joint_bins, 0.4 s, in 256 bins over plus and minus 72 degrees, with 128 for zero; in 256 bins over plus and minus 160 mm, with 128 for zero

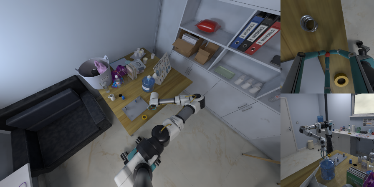R joints 75 99 -109 131 67 -62 -94, 304 -481 24, 0 0 -100, -66 75 0, 14, tips 0 -12 200, 12 7 200, -12 8 200. Torso joints 359. Base. Head -43 57. Camera 53 -59 1121, 39 -36 -84, -68 -73 0

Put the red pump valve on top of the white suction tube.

129 130 131 130 130 125 127 0 128 134 125 119 122 124 137 123 123 128 128 128 128 128 128
